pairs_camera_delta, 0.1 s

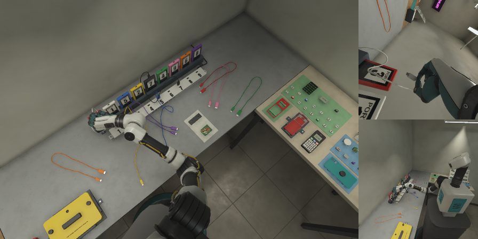R -399 -25 1000, -71 -55 43, -70 58 -41, 0, tips 17 39 106, 19 52 109, 7 45 62, -10 44 55, -22 42 50. Base. Camera 1143, 1 -38 -93

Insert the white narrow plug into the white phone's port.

position x=+15 y=-35 z=+7 rotation rx=+10.4 ry=-2.3 rz=+3.7 thumb thumb_x=+2 thumb_y=+13 thumb_z=-8 index index_x=+3 index_y=-13 index_z=-9 middle middle_x=+0 middle_y=+1 middle_z=-1 ring ring_x=+0 ring_y=+1 ring_z=-1 little little_x=+0 little_y=+1 little_z=-1 | base forward=+0 left=+0 turn_left=+0.0
